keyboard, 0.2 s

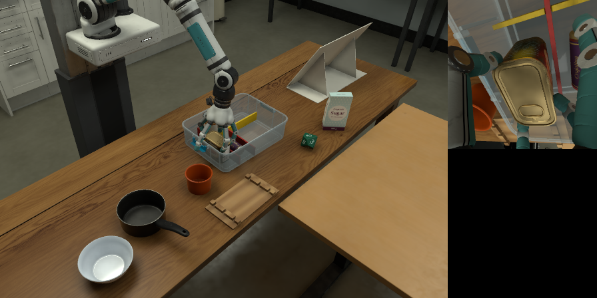R -21 921 1152, -14 98 -15, 88 6 -47, 88, tips 0 -50 146, 89 -29 145, 29 41 147, -31 45 146, -90 -29 145. Base. Camera 1011, 1 64 77, 100 -1 0

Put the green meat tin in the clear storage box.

> f9 x15
